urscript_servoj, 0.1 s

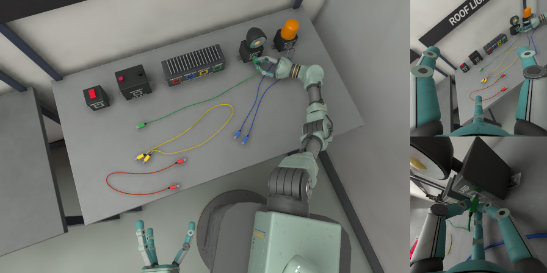R joints -35 38 75 52 145 -80 108, 140 -785 30, 95 -20 -23, -24 0 -97, 6, tips 0 -23 146, 5 2 146, -6 2 147. L joints 62 35 -43 143 -129 62 -81, 368 -41 362, 24 -95 -20, -97 -24 -1, 142, tips 0 82 147, 71 -41 147, -71 -41 147. Torso joints 404. Base. Camera 275 -114 1129, 3 -25 -97, -98 -19 2
servoj([-0.6135, 0.6616, 1.3143, 0.9146, 2.5285, -1.4045, 1.8790]) # right
rq_move(244) # right
set_thumb([0.000, -0.023, 0.146]) # right
set_index([0.005, 0.002, 0.146]) # right
set_middle([-0.006, 0.002, 0.147]) # right
servoj([1.0824, 0.6065, -0.7474, 2.4914, -2.2501, 1.0851, -1.4205]) # left
rq_move(0) # left
set_thumb([0.000, 0.082, 0.147]) # left
set_index([0.071, -0.041, 0.147]) # left
set_middle([-0.071, -0.041, 0.147]) # left
set_torso([0.404])
set_base([0.000, 0.000, 0.0000])

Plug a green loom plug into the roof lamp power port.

servoj([-0.6041, 0.6775, 1.3096, 0.8911, 2.5281, -1.4064, 1.8748]) # right
rq_move(221) # right
set_thumb([0.000, -0.002, 0.136]) # right
set_index([-0.022, -0.013, 0.124]) # right
set_middle([0.022, -0.013, 0.125]) # right
servoj([1.0833, 0.6043, -0.7493, 2.4895, -2.2516, 1.0858, -1.4207]) # left
set_base([0.000, 0.000, 0.0002])
